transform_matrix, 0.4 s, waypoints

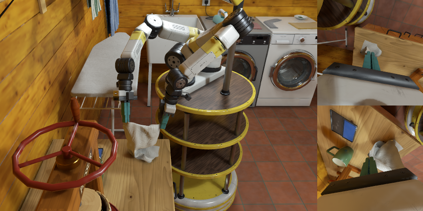R 60 558 189, -33 32 -89, -9 -95 -31, 2. L -79 442 167, 17 14 -98, -71 70 -3, 2. Camera -846 1279 986, 59 -61 -53, -72 -70 1
right matrix: 0.939 -0.090 -0.333 0.060 0.023 -0.947 0.321 0.558 -0.344 -0.309 -0.887 0.189; gripper: 0.002
left matrix: -0.683 -0.709 0.173 -0.079 -0.696 0.705 0.136 0.442 -0.219 -0.028 -0.975 0.167; gripper: 0.002

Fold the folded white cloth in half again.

right matrix: 0.925 0.212 -0.315 0.088 0.319 -0.884 0.342 0.548 -0.206 -0.417 -0.885 0.242; gripper: 0.003
left matrix: -0.691 -0.705 0.160 -0.060 -0.709 0.704 0.041 0.424 -0.141 -0.085 -0.986 0.252; gripper: 0.003
